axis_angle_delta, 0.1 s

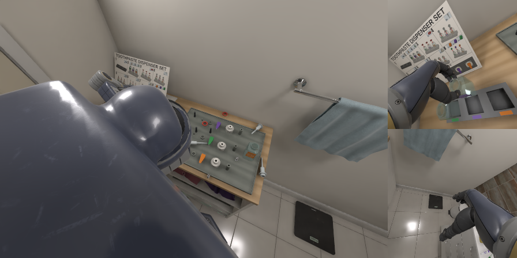R 412 -359 290, 0 0 -100, 100 9 0, 96, tips 15 -12 123, 21 106 124, 4 106 125, -13 107 122, -28 104 102. L 116 744 160, 0 -1 -100, -75 -66 0, 30, tips 17 -23 124, 24 -68 125, 6 -68 126, -10 -43 56, -22 -42 51. Base. Head 58 53. Camera 71 65 720, 32 50 -80, 85 -53 0

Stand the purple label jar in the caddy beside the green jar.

right position: 0.0 0.0 0.0; rotation: 0.72 0.67 -0.19 0.1
left position: -0.1 0.3 -0.2; rotation: 0.82 0.57 0.07 0.6; gripper: 1.5; thumb: 0.1 -1.9 -0.5; index: -0.1 0.9 -0.2; middle: 0.0 0.9 -0.3; ring: 0.0 0.0 0.0; little: 0.0 0.0 0.0
base: 0.0 0.0 0.0
head: -0.1 0.0
